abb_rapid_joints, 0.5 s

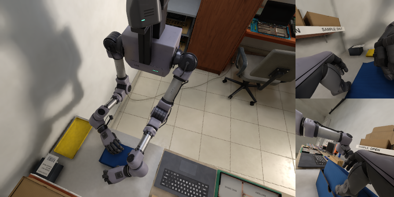R joints 6 -9 107 56 -73 -40, 500 -14 935, 12 65 -75, 61 54 57, 52, tips 17 13 125, 23 80 125, 5 80 125, -14 80 122, -35 80 109. L joints 37 -11 60 45 -66 -40, 645 -17 896, -2 -51 -86, -71 62 -35, 27, tips 15 -26 124, 22 -69 126, 5 -69 125, -13 -69 122, -33 -70 109. Torso joints 488. Base. Camera 713 234 1921, -51 -18 -84, -35 94 1
T_ROB_R: MoveAbsJ [6.0,-9.0,107.0,55.7,-72.9,-39.8], vmax, fine, tool0;
T_ROB_R: g_MoveTo 52.5;
T_ROB_R: Set_thumb [16.6,12.6,124.6];
T_ROB_R: Set_index [23.5,79.8,125.1];
T_ROB_R: Set_middle [5.0,80.4,125.4];
T_ROB_R: Set_ring [-13.8,80.3,121.9];
T_ROB_R: Set_little [-35.1,80.4,109.3];
T_ROB_L: MoveAbsJ [37.0,-11.4,60.4,44.7,-65.8,-40.2], vmax, fine, tool0;
T_ROB_L: g_MoveTo 27.4;
T_ROB_L: Set_thumb [15.0,-26.5,124.1];
T_ROB_L: Set_index [22.4,-69.1,125.6];
T_ROB_L: Set_middle [5.0,-68.6,125.4];
T_ROB_L: Set_ring [-12.7,-68.9,121.8];
T_ROB_L: Set_little [-32.8,-69.7,109.2];
Set_torso [487.6];
Set_base [0.0,0.0,0.0];

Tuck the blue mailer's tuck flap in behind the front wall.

T_ROB_R: MoveAbsJ [5.2,-9.0,106.8,56.2,-72.3,-41.1], vmax, fine, tool0;
T_ROB_R: g_MoveTo 50.5;
T_ROB_R: Set_thumb [12.6,13.6,123.6];
T_ROB_R: Set_index [23.5,78.8,125.1];
T_ROB_R: Set_middle [5.0,78.4,125.4];
T_ROB_R: Set_ring [-13.8,78.4,121.9];
T_ROB_R: Set_little [-35.1,78.4,109.3];
T_ROB_L: MoveAbsJ [36.7,-11.4,60.9,44.6,-65.9,-40.0], vmax, fine, tool0;
T_ROB_L: g_MoveTo 34.4;
T_ROB_L: Set_thumb [14.9,-19.0,125.2];
T_ROB_L: Set_index [22.2,-68.5,125.0];
T_ROB_L: Set_middle [5.0,-68.5,125.5];
T_ROB_L: Set_ring [-12.6,-68.9,121.8];
T_ROB_L: Set_little [-32.4,-69.5,109.2];
